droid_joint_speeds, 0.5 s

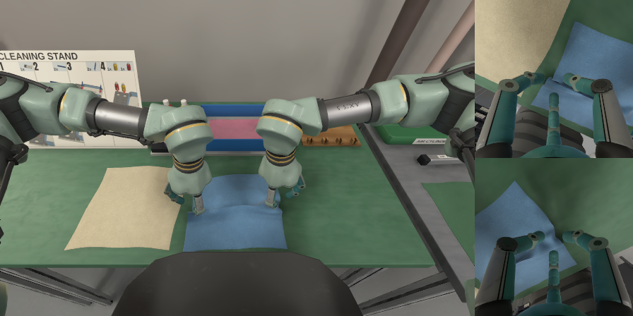R joints 96 26 -105 118 -122 101 30, 409 -109 49, 0 -12 -99, -87 -49 6, 34, tips 0 -25 147, 22 12 146, -22 12 146. L joints 93 28 -102 122 -126 104 31, 391 116 48, 0 12 -99, 86 -50 -6, 35, tips 0 26 147, 22 -13 146, -22 -13 146. Torso joints 350. Base. Head 0 48. Camera 105 0 532, 67 0 -75, 0 -100 0

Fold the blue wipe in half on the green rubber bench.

[-0.05, 0.01, -0.04, 0.04, -0.07, -0.04, 0.01, 0.73, 0.000, 0.000, 0.000, 0.000, 0.000, 0.000, 0.000, 0.000, 0.000, -0.05, 0.03, -0.02, 0.05, -0.06, -0.01, 0.09, 0.69, 0.000, 0.000, 0.000, 0.000, 0.000, 0.000, 0.000, 0.000, 0.000, 0.000, 0.000, 0.000, 0.000, 0.00, 0.00]
